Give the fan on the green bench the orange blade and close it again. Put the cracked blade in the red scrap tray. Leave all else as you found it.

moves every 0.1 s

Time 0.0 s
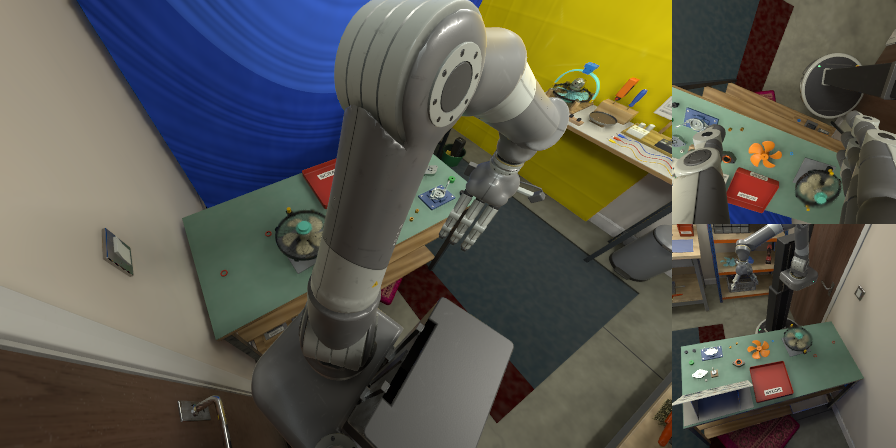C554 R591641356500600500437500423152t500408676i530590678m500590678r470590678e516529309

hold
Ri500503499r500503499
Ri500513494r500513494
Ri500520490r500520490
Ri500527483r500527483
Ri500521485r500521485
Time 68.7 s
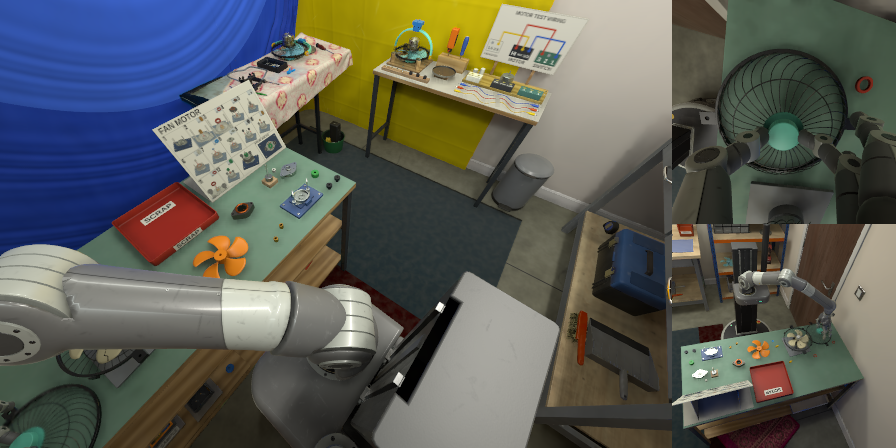C554 R333679235497600501409497542036t500469675i530595676m500528678r470595676e418572273

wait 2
R500500500t500514496m500478493
Rt500505499m500492498
Rt500499500m500501500
Rt500498500m500502500
Rt500497500m500503500
Rt500496500m500503500
Rt500492500i500514492m500508500r500514492
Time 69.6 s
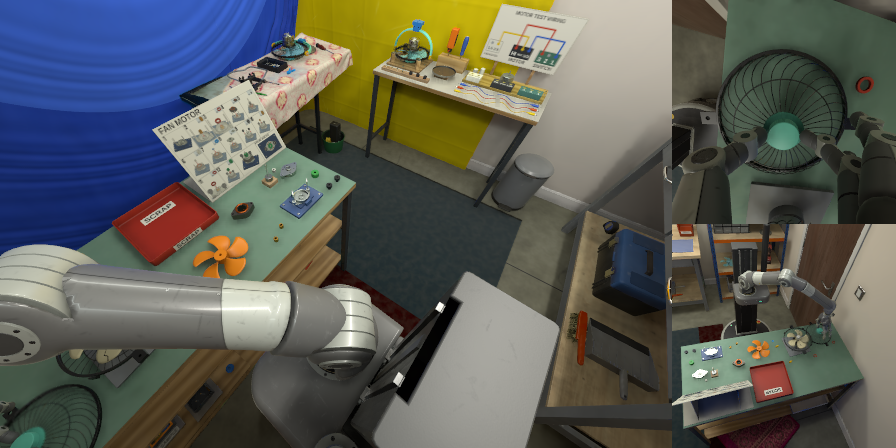C554 R333679235497600501409497542045t500464676i530595676m500533678r470595676e417572273

Rt500494500i500517491r500520489
Ri500517490m500505500r500520488
Ri500514490r500516489
Ri500513490r500511492
Rr500507494
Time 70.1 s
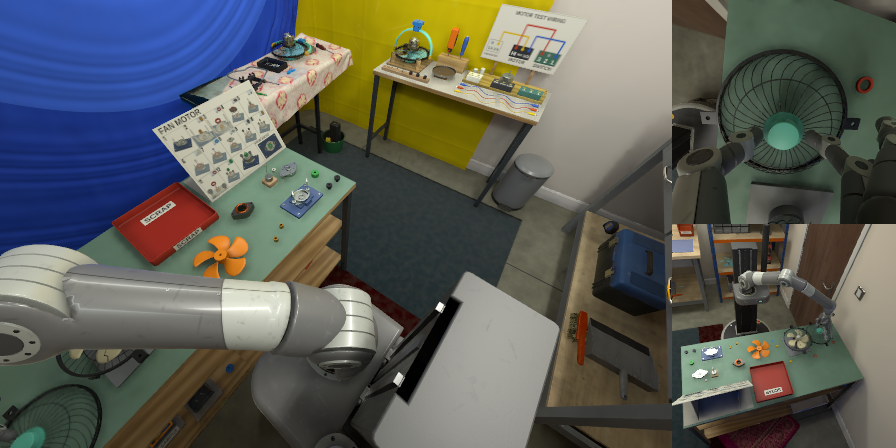C554 R333679235497600501409497542056t500460676i530620660m500539678r470623659e417572273

R500499500i500506495r500503497
R500498500r500503498
R500497501r500503497
R500491501r500503497
R500482500500501499500t500504500i500501500m500495500
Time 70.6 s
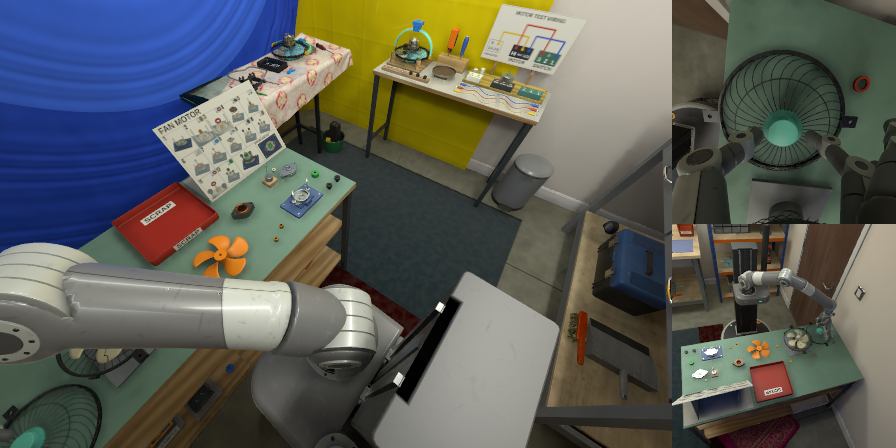C554 R333676235497600501409497542056t500460676i530624657m500539678r470624658e418571273

R500473500500504499500t500505500r500501499
R501468503500507500500m500495500
R506469513500512500500t500500501m500499500
R510474524499516500500t500505499i500498502m500491498r500498502
R512481532499518499500t500503500i500499500m500498500r500501500
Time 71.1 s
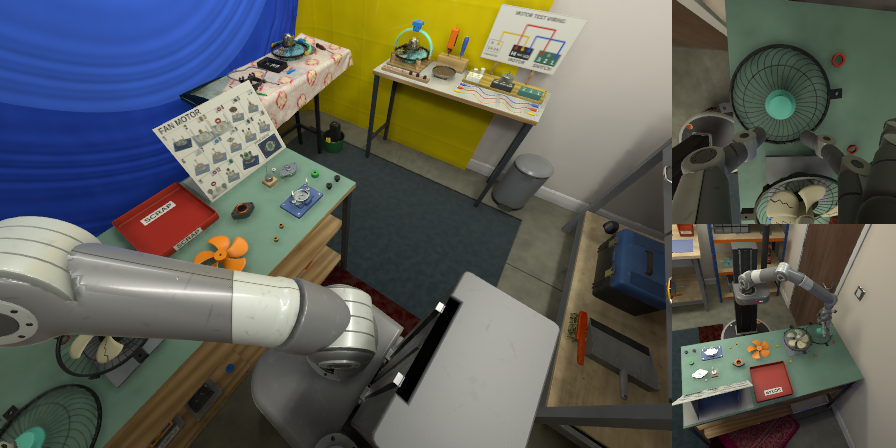C554 R336661242497600501420498561042t500465676i530624657m500530677r470624658e424562276

R513487537500518499500t500506499i500499501m500491498r500498502
R514492538500518499500t500500501i500501499m500502501r500501499
R514493539499518499500i500504496e515484520
R514493540499518499500t500499500i500503497e515485519
R515494540500517499500e516485515
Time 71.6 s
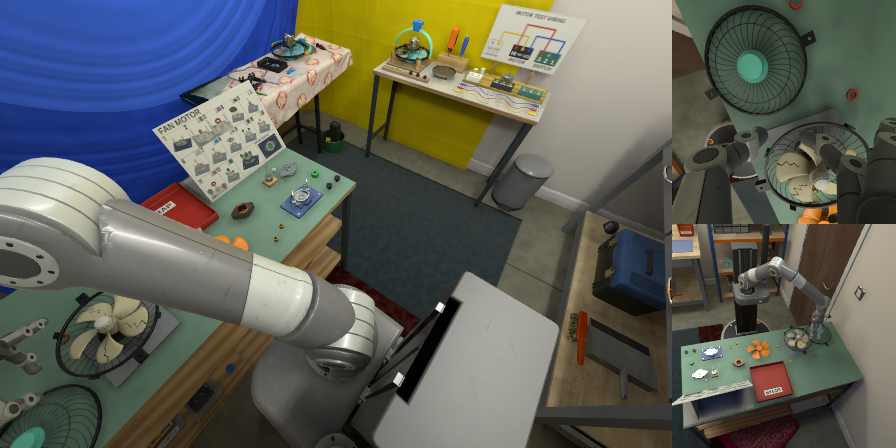C554 R344657263499600500446499584041t500466676i530622659m500531678r470622659e433552285

R515494539500517499500i500504497m500501500e516486513
R515493540500518499500e516487513
R514493541500518499500i500502498
R515494539500517500500
R514497537500517500500
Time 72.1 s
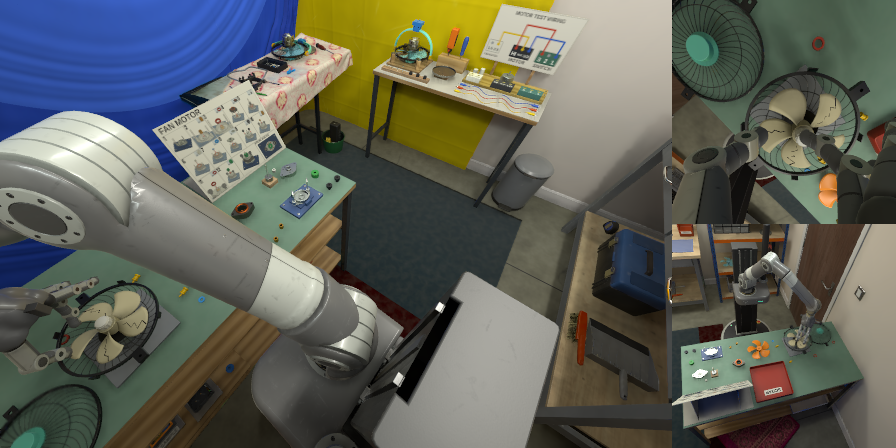C554 R352654285499600500477500597042t500466676i530625656m500532678r470622659e442545292

R512500534500515499500
R508507524500511499500
R505511513500506500500
R503508505
hold
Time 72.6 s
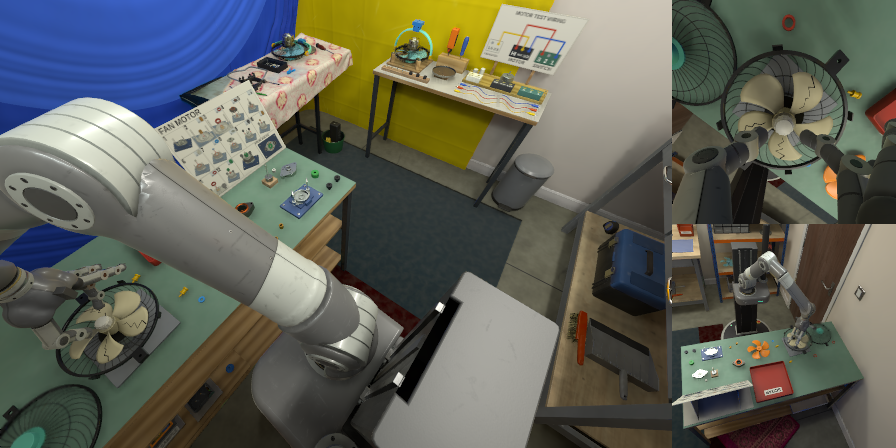C554 R355657294500600499491501600042t500466676i530625657m500532678r470622659e444543295

R500500500
hold
R500501500
R500506500
R500511500
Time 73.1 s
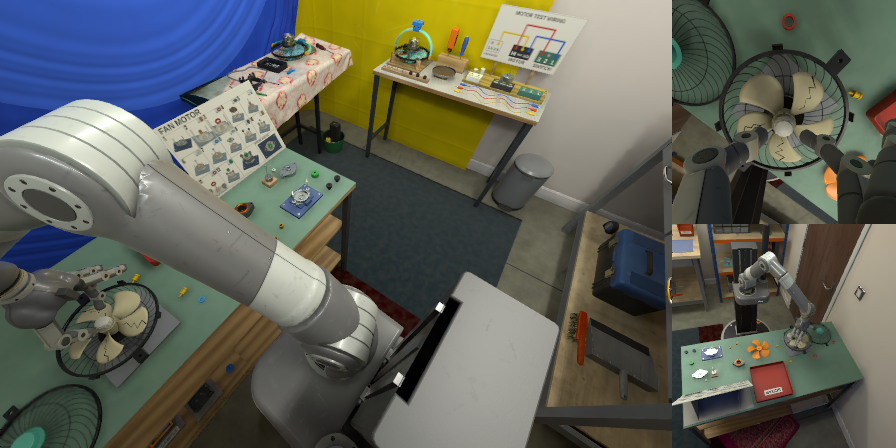C554 R355659294500600500491500600042t500466676i530625657m500532678r470622659e443544295

R500512500
R500511500
R500511500
R500509500
R501505500
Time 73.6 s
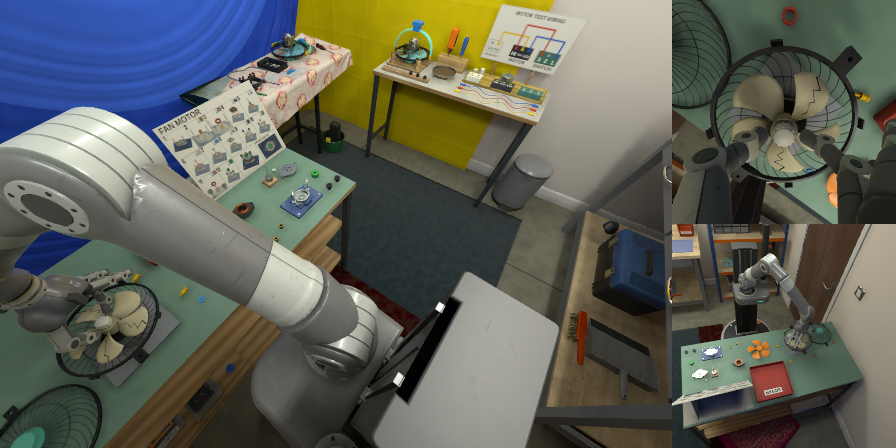C554 R355664294500600500491500600042t500466676i530625657m500532678r470622659e441546296

hold
hold
hold
Rt500504500m500495500
Rt500511500m500488500
Rt500505499i500498502m500491498r500501499
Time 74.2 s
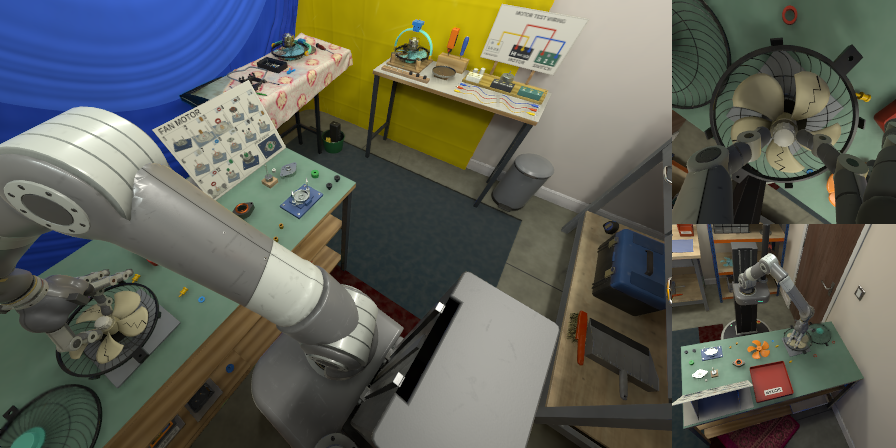C554 R355665294500600500491500600030t500472676i530625657m500525678r470622659e441546296

Rt500501500i500499500m500498500r500502498
Rt500504499i500499501m500492498
Rt500513496i500495504m500479493r500499500
Rt500522492i500492506m500467485r500496503
Rt500523491i500492506m500465483r500493505
Ri500492506m500465483r500494504
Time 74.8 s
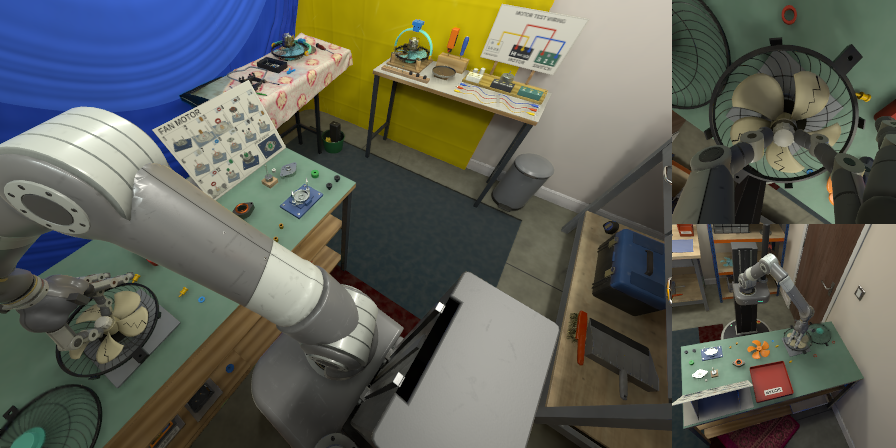C554 R355665294500600500491500600025t500474675i530617663m500523678r470613667e441546296

Ri500492505r500497502
Ri500492505r500499500
Ri500492505
Ri500492505
R500499500500498500500i500492504
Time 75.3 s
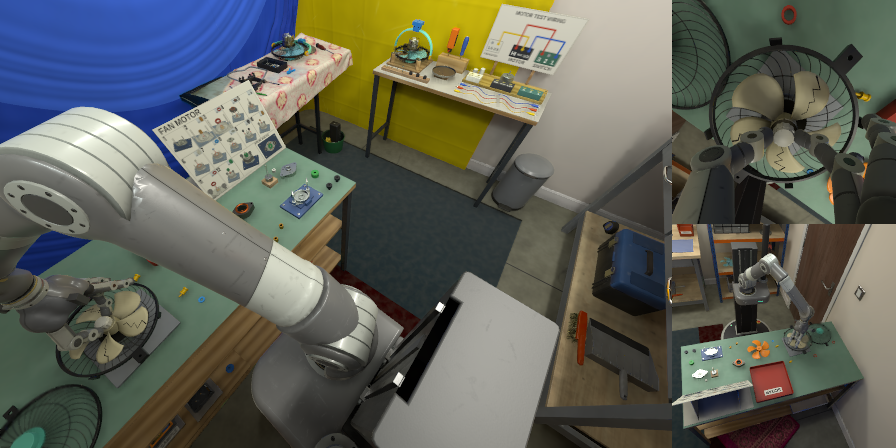C554 R355665294500600500492500600025t500474675i530605671m500523678r470603674e441546296

R500499500500491500500i500492504r500505497
R500499500500480500500i500493504
R500499500500465500500
R500499500500452500500
R500499500500447500500
